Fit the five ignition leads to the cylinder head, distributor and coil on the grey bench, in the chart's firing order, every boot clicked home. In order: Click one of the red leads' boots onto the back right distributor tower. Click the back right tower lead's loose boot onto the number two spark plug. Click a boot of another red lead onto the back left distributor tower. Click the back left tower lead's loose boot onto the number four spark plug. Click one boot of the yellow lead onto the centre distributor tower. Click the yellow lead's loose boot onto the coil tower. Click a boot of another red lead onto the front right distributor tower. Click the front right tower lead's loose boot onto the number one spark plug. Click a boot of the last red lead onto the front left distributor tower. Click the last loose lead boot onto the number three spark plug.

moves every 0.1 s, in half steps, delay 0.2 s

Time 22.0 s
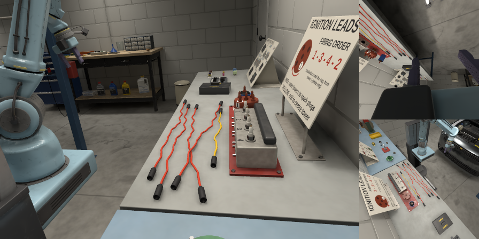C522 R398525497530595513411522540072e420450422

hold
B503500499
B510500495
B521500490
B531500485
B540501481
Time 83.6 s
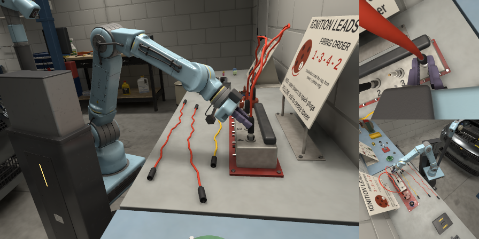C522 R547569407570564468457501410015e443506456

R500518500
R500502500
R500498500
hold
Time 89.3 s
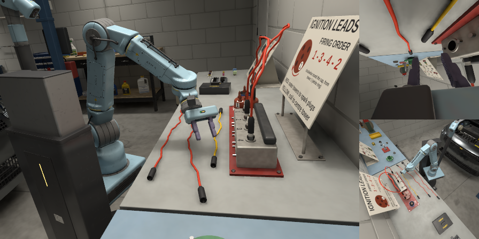C522 R510584415519573435596499527041e434501464

R500502498
hold
R500500500
hold
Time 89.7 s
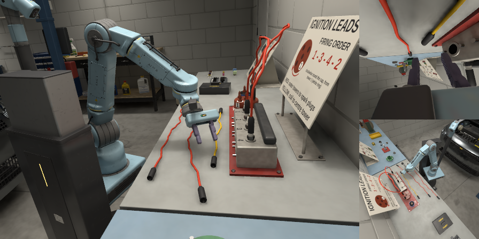C522 R511585415519573434596500527041e435502463

R502504498
R511530489
R520554477
R518554473
R512538477
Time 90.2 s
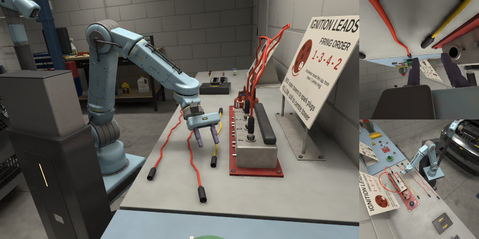C522 R513591412519573434596500527041e440504459

R508528479e518516471
R508524481
R503514488
hold
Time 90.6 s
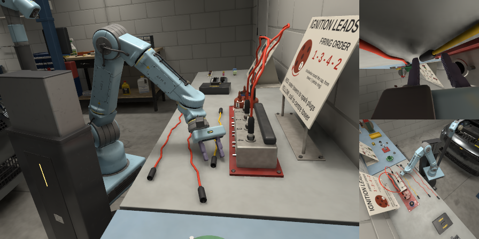C522 R515599407519573434596500527041e445508453

hold
R500500500500500500460
hold
hold
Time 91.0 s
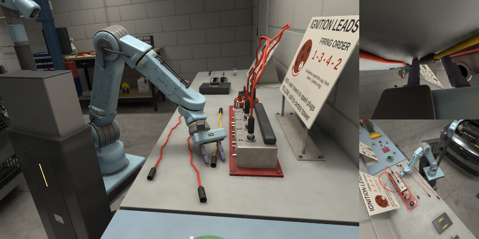C522 R515599407519573434596500527033e445508453

hold
hold
hold
hold
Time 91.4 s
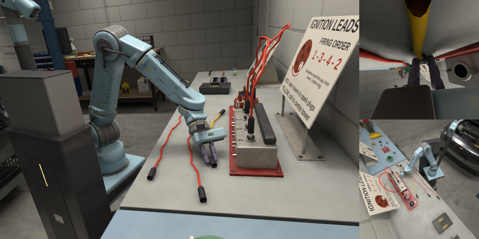C522 R515599407519573434596500527016e445508453

hold
R502480504504504496500
R503460512511510493500
R506450523515518487500
